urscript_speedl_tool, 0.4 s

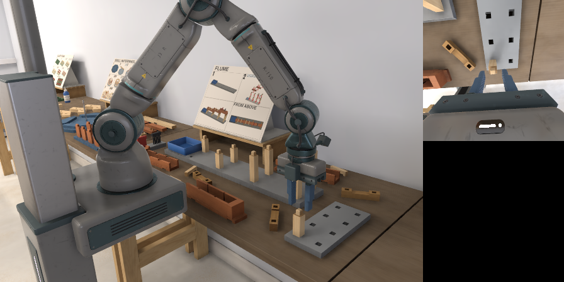R 201 437 784, 1 100 0, 66 0 -76, 38. Base. Camera 548, -2 32 95, 100 5 0

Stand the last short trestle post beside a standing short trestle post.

speedl(in_tool([-0.002, -0.005, 0.080, 0.00, -0.02, 0.00]), a=5)
rq_move(166)
set_base([0.000, 0.000, 0.000])
